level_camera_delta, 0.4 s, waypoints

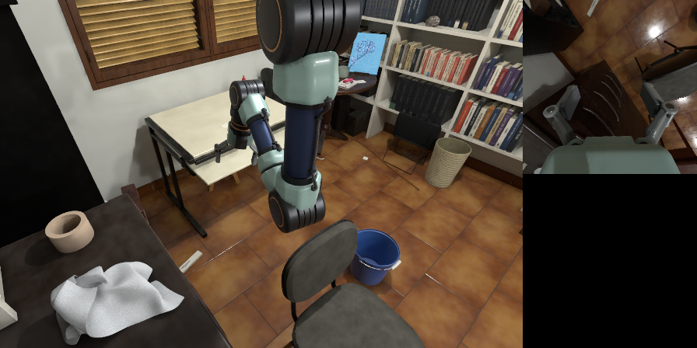R -86 523 718, -20 97 12, 98 18 11, 96. Base. Camera 1719, -1 62 78, 100 1 0

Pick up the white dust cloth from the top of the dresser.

R433488400504450506500
